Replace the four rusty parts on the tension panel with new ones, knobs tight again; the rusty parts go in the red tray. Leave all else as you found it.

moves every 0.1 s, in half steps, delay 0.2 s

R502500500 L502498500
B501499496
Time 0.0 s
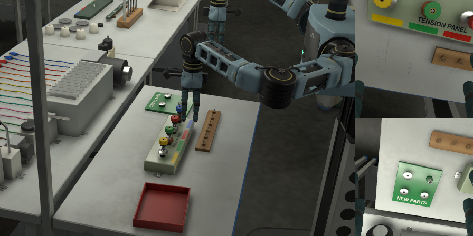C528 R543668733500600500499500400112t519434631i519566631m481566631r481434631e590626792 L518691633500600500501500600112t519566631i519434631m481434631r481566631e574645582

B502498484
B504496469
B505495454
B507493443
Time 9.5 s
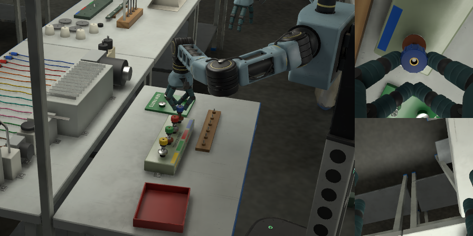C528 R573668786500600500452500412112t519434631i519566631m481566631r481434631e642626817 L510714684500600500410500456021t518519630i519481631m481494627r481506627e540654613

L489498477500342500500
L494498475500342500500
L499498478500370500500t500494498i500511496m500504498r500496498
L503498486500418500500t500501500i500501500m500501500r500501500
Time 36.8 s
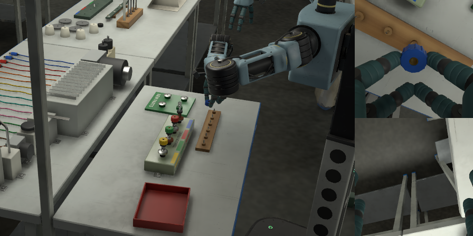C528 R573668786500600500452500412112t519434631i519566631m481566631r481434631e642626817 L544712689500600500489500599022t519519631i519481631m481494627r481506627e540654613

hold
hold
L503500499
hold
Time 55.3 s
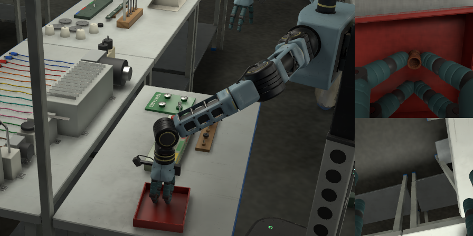C528 R573668786500600500452500412112t519434631i519566631m481566631r481434631e642626817 L500734571500600500522500597010t518513630i519487630m481494631r481506631e566643587

L504498501t500502500i500498500m500498500r500502500
L504494501t500501500i500499500m500499500r500501500
L504478501t500503500i500498500m500498500r500503500
L504458501t500504500i500496500m500496500r500504500
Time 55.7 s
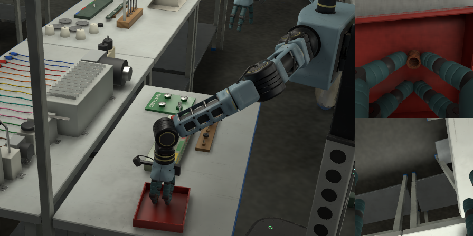C528 R573668786500600500452500412112t519434631i519566631m481566631r481434631e642626817 L500734571500600500522500597013t518515631i519485631m481492631r481508631e566643587

L504438508t500514500i500486500m500481500r500519500
L505422517t500511500i500489500e531486483
L509414541m500485500r500515500e540486482
L514414570
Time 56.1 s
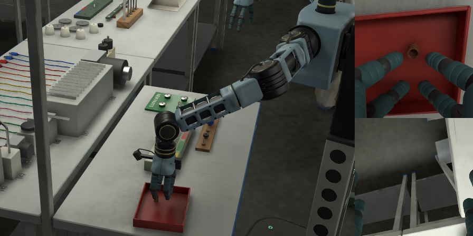C528 R573668786500600500452500412112t519434631i519566631m481566631r481434631e642626817 L500726572500600500522500597033t518525631i519476631m481480631r481520632e570641585

L519422604
L523434629i500499500
L525448646
L526460655
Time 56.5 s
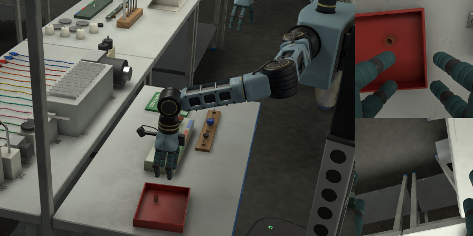C528 R573668786500600500452500412112t519434631i519566631m481566631r481434631e642626817 L502713586499600500522501597038t518527631i519473631m481473631r481527631e577638582

L527468660
L529474660e471512509
L530476663
L530476663
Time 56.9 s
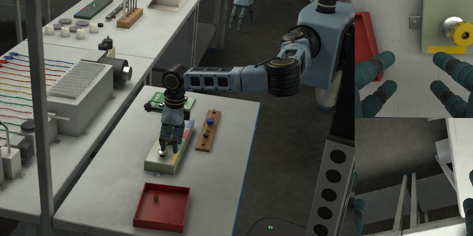C528 R573668786500600500452500412112t519434631i519566631m481566631r481434631e642626817 L506707612499600499522501597039t518527631i519473631m481473631r481527631e576638582

L530476663
L527478664
L528478662
L528480662
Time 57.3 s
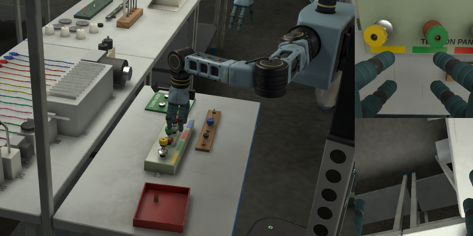C528 R573668786500600500452500412112t519434631i519566631m481566631r481434631e642626816 L510703638499600499522501597039t518527631i519473631m481473631r481527631e566641587

L528488656
L527500647
L524516627
L520534600e443522565
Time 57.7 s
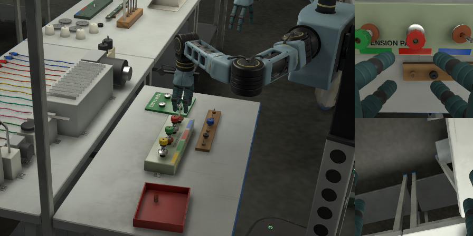C528 R573668786500600500452500412112t519434631i519566631m481566631r481434631e642626816 L514701664500600499522501597039t518527631i519473631m481472631r481527631e551645597

L515554567e462516548
L508568537e479518531
L505576517
L503578503
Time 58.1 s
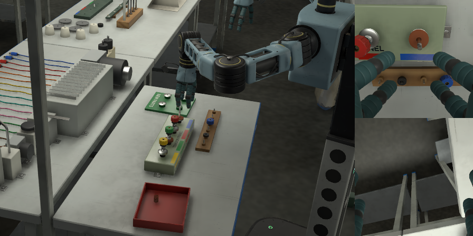C528 R573668786500600500452500412112t519434631i519566631m481566631r481434631e642626816 L516709678500600499522501597039t518527631i519473631m481473631r481527631e544649607

L503570499
L503560499
L503538499
hold
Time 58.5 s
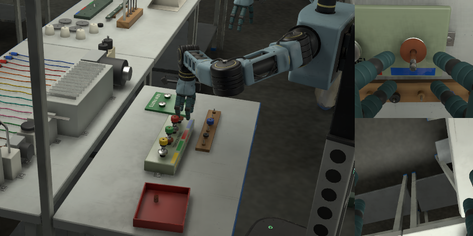C528 R573668786500600500452500412112t519434631i519566631m481566631r481434631e642626817 L517721679500600500522500597039t518527631i519473631m481472631r481527631e543652608

hold
hold
hold
hold
hold
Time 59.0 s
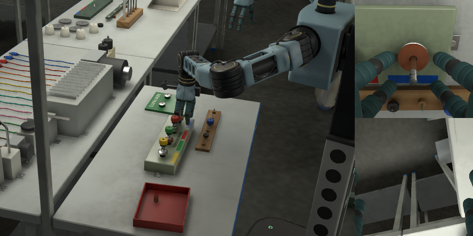C528 R573668786500600500452500412112t519434631i519566631m481566631r481434631e642626817 L517723679500600500522500597039t518527631i519473631m481472631r481527631e543653608

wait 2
Lt500490500i500510500m500506499r500494499
L503500499
Lt500496500i500505500m500505500r500495500
Lt500502500i500499500m500504500r500495500
Lm500504500r500496500
Lm500505500r500495500
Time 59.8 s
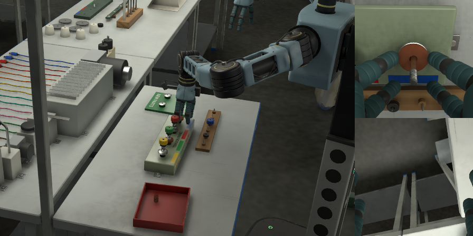C528 R573668786500600500452500412112t519434631i519566631m481566631r481434631e642626817 L517723678500600500522500597030t518523631i519477632m481478631r481522631e543653608

Lt500497499i500505498m500502499r500498499
Lt500493498i500511497m500506498r500494498
Lt500492498i500511497m500506497r500493497
Lm500506498r500494498
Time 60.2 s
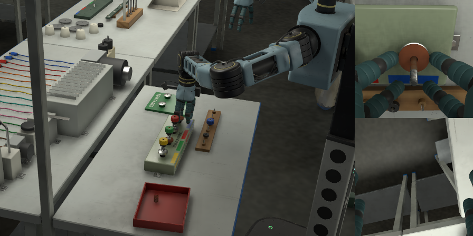C528 R573668786500600500452500412112t519434631i519566631m481566631r481434631e642626817 L517723678500600500522500597029t518522631i519478631m481482630r481517630e543653608

Lt500494499
Lr500499500
hold
hold
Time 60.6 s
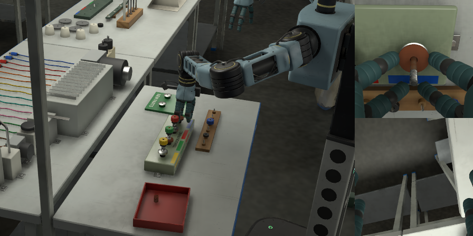C528 R573668786500600500452500412112t519434631i519566631m481566631r481434631e642626817 L517723678500600500522500597028t518522631i519478631m481488628r481512628e543653608

L503482499
L503466499
L503452499
L503444499
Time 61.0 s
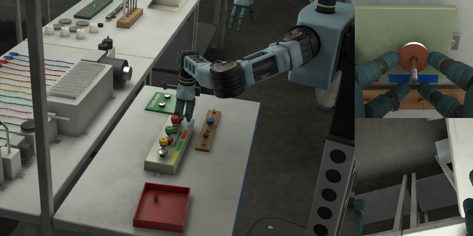C528 R573668786500600500452500412112t519434631i519566631m481566631r481434631e642626817 L517721678500600500522500597028t518522631i519478631m481488628r481512629e543652608

L503442499
L501440498
L500436489
L500434477
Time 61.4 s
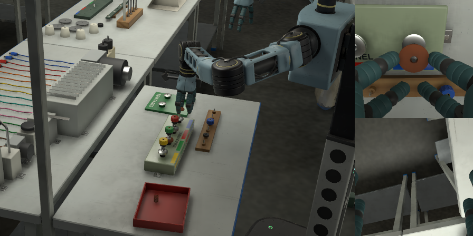C528 R573668786500600500452500412112t519434631i519566631m481566631r481434631e642626817 L517712678500600500522500597028t518522631i519478631m481488628r481512629e544650607

L498444446
L494458415
L488478382
L486496357
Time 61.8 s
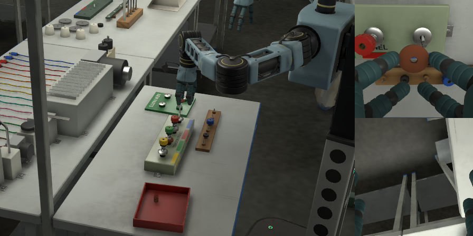C528 R573668787500600500452500412112t519434631i519566631m481566631r481434631e642626817 L516703671500600500522500597028t518522631i519478631m481488628r481512629e548647601

L484512344
L485520338
L485522338
L486524339e580478460
